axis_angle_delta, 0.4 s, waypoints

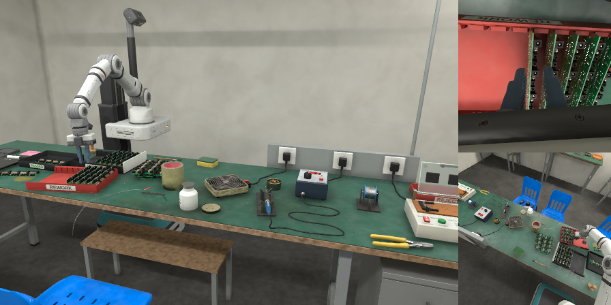R 187 -664 89, 8 -6 -100, 93 36 5, 20. Base. Camera 1265 -1793 569, -31 90 -30, 95 32 0

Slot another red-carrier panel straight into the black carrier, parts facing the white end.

position: -0.1 0.7 0.1; rotation: 0.29 0.37 -0.88 10.0
base: 0.0 0.0 0.0
